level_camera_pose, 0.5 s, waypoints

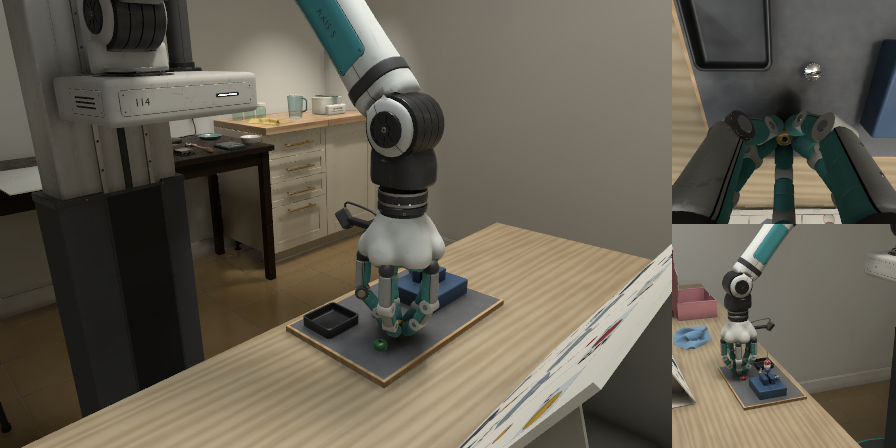R 77 331 569, 0 100 0, 99 0 -17, 14, tips 0 -15 147, 14 -4 147, 9 12 146, -9 12 147, -14 -4 148. Camera 368, -1 33 94, 100 2 0
R519583392500600500599500483014t500500500i500500500m500500500r500500500l500500500

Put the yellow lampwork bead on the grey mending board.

R519586392500600500599500483001t500504498i493500497m497498498r502495498l507502496
